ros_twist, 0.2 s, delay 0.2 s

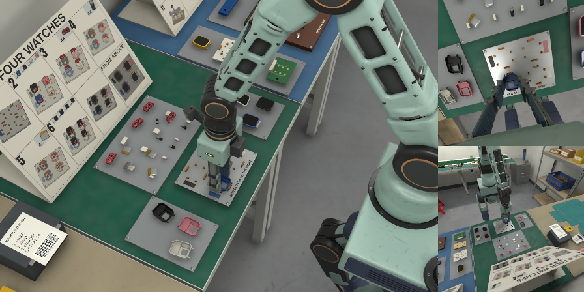R 409 36 39, 0 0 -100, 0 -100 0, 35. Base. Camera 114 636 1114, 26 -51 -82, -90 -44 0

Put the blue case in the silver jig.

twist: {linear: {x: 0.000, y: 0.000, z: 0.000}, angular: {x: 0.00, y: 0.00, z: 0.00}}
gripper: {position: 0.045}
cmd_vel: {linear: {x: 0.000, y: 0.000}, angular: {z: 0.00}}
